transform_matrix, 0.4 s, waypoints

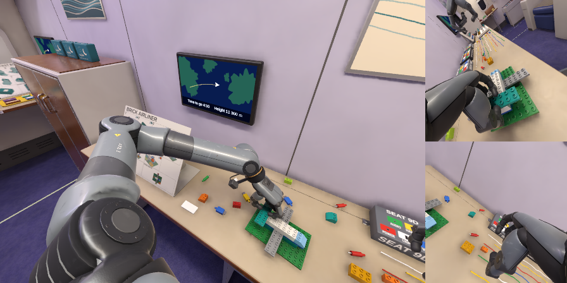R 519 -139 982, 0 0 -100, 98 18 0, 25, tips 17 18 107, 27 75 109, 6 44 75, -13 40 66. L 491 182 850, 0 0 -100, -26 96 0, 9, tips 17 -28 108, 25 -64 109, 6 -44 71, -13 -41 64. Base. Head 45 35. Camera 113 62 1394, 58 58 -57, 71 -71 0
right matrix: -0.175 0.985 0.002 0.519 0.985 0.175 -0.004 -0.139 -0.005 0.002 -1.000 0.982; gripper: 0.025; thumb: 0.017 0.018 0.107; index: 0.027 0.075 0.109; middle: 0.006 0.044 0.075; ring: -0.013 0.040 0.066
left matrix: -0.965 -0.262 -0.003 0.491 -0.262 0.965 -0.003 0.182 0.004 -0.002 -1.000 0.850; gripper: 0.009; thumb: 0.017 -0.028 0.108; index: 0.025 -0.064 0.109; middle: 0.006 -0.044 0.071; ring: -0.013 -0.041 0.064
base: 0.000 0.000 0.000
head: 0.785 0.611

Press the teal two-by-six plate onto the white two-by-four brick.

right matrix: -0.175 0.984 0.003 0.518 0.984 0.175 -0.004 -0.139 -0.005 0.002 -1.000 0.982; gripper: 0.026; ring: -0.013 0.040 0.067
left matrix: -0.964 -0.265 -0.002 0.490 -0.265 0.964 -0.003 0.183 0.003 -0.002 -1.000 0.842; gripper: 0.000; thumb: 0.018 -0.035 0.105; index: 0.025 -0.057 0.106; middle: 0.006 -0.044 0.069; ring: -0.013 -0.041 0.062
base: 0.000 0.000 -0.001
